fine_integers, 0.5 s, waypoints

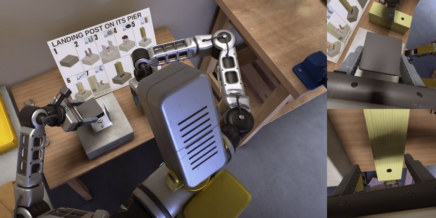R 385 -171 870, -24 5 -97, -13 -99 -2, 87. L 439 63 986, -8 -71 -70, -99 11 0, 69. Base. Camera -3 219 1914, 26 -35 -90, -69 -72 7
38467,-17131,86980,-30801,1921,3806,8654,43898,6251,98579,16431,-18428,6890,6898,0,0,0

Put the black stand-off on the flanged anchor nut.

37970,-18479,85218,-30573,3961,4029,8654,44534,3858,96431,15029,-19320,6287,5911,0,-2,-2
